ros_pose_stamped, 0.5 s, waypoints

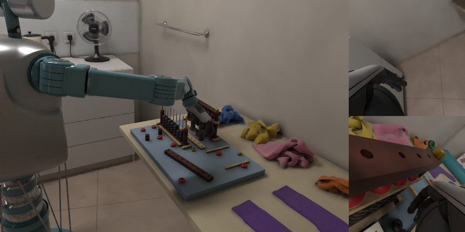R 569 -441 848, 0 1 -100, -7 -100 0, 19, tips 16 23 106, 17 71 108, 6 43 74. L 318 345 825, -14 0 -99, -99 0 14, 96, tips 15 12 123, 21 -106 124, 4 -106 125. Base. Camera -330 -959 1385, 74 54 -40, 61 -79 4
right_pose: {position: {x: 0.5690, y: -0.4407, z: 0.8475}, orientation: {x: -0.999, y: 0.036, z: 0.002, w: 0.002}}
right_gripper: {position: 0.0191}
right_thumb: {thumb_x: 0.0163, thumb_y: 0.0228, thumb_z: 0.1060}
right_index: {index_x: 0.0167, index_y: 0.0705, index_z: 0.1081}
right_middle: {middle_x: 0.0063, middle_y: 0.0433, middle_z: 0.0738}
left_pose: {position: {x: 0.3176, y: 0.3446, z: 0.8246}, orientation: {x: 0.706, y: -0.705, z: -0.048, w: 0.051}}
left_gripper: {position: 0.0960}
left_thumb: {thumb_x: 0.0151, thumb_y: 0.0120, thumb_z: 0.1231}
left_index: {index_x: 0.0212, index_y: -0.1056, index_z: 0.1242}
left_middle: {middle_x: 0.0041, middle_y: -0.1062, middle_z: 0.1253}
base: {forward: 0.0000, left: 0.0000, turn_left: 0.000}

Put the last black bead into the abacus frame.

right_pose: {position: {x: 0.5697, y: -0.4404, z: 0.8392}, orientation: {x: -1.000, y: 0.025, z: -0.001, w: 0.009}}
right_gripper: {position: 0.0192}
right_thumb: {thumb_x: 0.0168, thumb_y: 0.0238, thumb_z: 0.1060}
right_index: {index_x: 0.0171, index_y: 0.0696, index_z: 0.1076}
right_middle: {middle_x: 0.0063, middle_y: 0.0432, middle_z: 0.0734}
left_pose: {position: {x: 0.3176, y: 0.3448, z: 0.8249}, orientation: {x: 0.706, y: -0.705, z: -0.048, w: 0.051}}
